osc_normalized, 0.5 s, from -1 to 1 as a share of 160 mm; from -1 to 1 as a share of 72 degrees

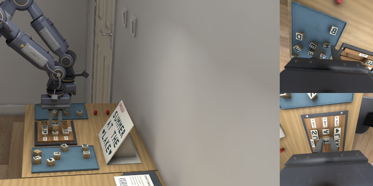R 443 80 57, 0 0 -100, -98 -17 0, 23. L 468 285 49, 0 0 -100, 40 -92 0, 33. Base. Camera 644 -1494 796, 8 93 -35, 100 -6 8

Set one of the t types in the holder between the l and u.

[-0.001, -0.007, -0.103, 0.000, 0.000, 0.000, 1.00, -0.001, -0.002, -0.061, -0.001, 0.000, 0.007, 0.40, 0.000, 0.000, 0.000]
